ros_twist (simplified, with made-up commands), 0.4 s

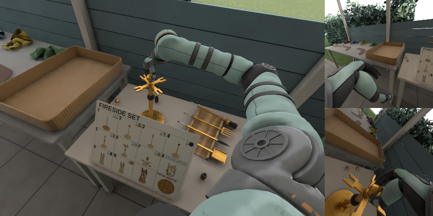R 543 -371 309, 0 0 -100, 99 -13 0, 27, tips 13 19 104, 20 58 105, 6 59 105. L 459 359 322, -11 -64 -76, -99 17 0, 46, tips 13 -10 105, 18 -68 105, 3 -69 105. Base. Head -39 44. Camera 95 -51 703, 51 -46 -73, -63 -78 5

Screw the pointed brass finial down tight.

right_twist: {linear: {x: -0.001, y: -0.001, z: 0.000}, angular: {x: -0.01, y: -0.02, z: -1.13}}
right_gripper: {position: 0.028}
right_thumb: {thumb_x: -0.004, thumb_y: -0.048, thumb_z: 0.013}
right_index: {index_x: 0.005, index_y: 0.029, index_z: 0.007}
right_middle: {middle_x: 0.001, middle_y: 0.026, middle_z: 0.007}
left_twist: {linear: {x: 0.000, y: 0.000, z: 0.000}, angular: {x: 0.00, y: 0.00, z: 0.00}}
left_gripper: {position: 0.047}
left_thumb: {thumb_x: 0.000, thumb_y: 0.000, thumb_z: 0.000}
left_index: {index_x: 0.000, index_y: 0.000, index_z: 0.000}
left_middle: {middle_x: 0.000, middle_y: 0.000, middle_z: 0.000}
cmd_vel: {linear: {x: 0.000, y: 0.000}, angular: {z: 0.000}}
head: {pan: 0.00, tilt: 0.00}
